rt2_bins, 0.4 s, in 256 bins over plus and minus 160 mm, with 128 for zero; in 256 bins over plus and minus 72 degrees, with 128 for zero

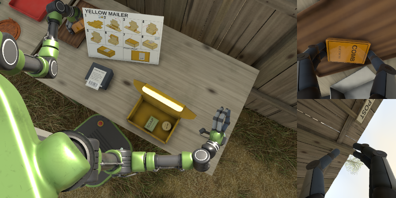R 624 -418 1154, 85 46 26, -47 42 78, 32, tips 0 -25 145, 12 24 147, -12 23 146. L 452 535 873, 0 0 -100, 99 -12 0, 105, tips 0 61 146, 12 -60 147, -12 -60 147. Base. Camera 221 -359 2179, 18 20 -96, 75 -66 0

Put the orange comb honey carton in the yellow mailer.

0 128 128 128 128 128 128 191 128 128 128 128 128 128 128 128 128 128 128 128 128 128 128 60 128 125 128 128 132 128 128 132 128 128 128 128
